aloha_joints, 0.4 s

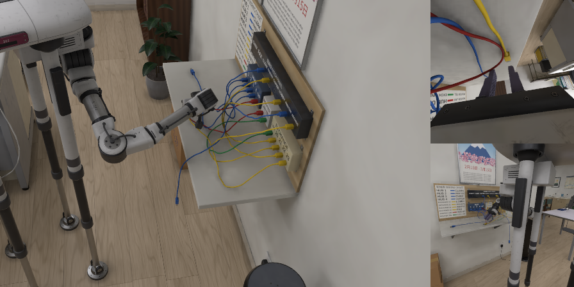R joints 102 68 -84 109 112 -86 -67, 604 -198 853, 20 68 -71, -96 29 0, 27. Torso joints 598. Base. Camera -211 -1331 1988, 47 55 -69, 81 -58 8
[1.785, 1.178, -1.461, 1.896, 1.956, -1.492, -1.177, 0.24, 0.598, 0.000, 0.000, 0.000]

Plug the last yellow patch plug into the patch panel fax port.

[1.797, 1.161, -1.482, 1.930, 1.944, -1.499, -1.177, 0.24, 0.598, 0.000, 0.000, 0.000]
